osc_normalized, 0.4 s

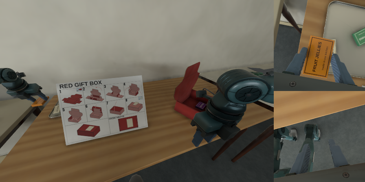R 294 -221 940, 0 0 -100, 26 -97 0, 39. L 576 595 902, 40 11 -91, 26 -97 0, 51. Base. Camera 119 0 1245, 85 -1 -53, -1 -100 0

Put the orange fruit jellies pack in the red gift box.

[0.000, 0.000, 0.000, 0.000, 0.000, 0.000, 0.29, 0.000, 0.000, 0.000, 0.000, 0.000, 0.000, 0.14, 0.051, -0.414, 0.205]
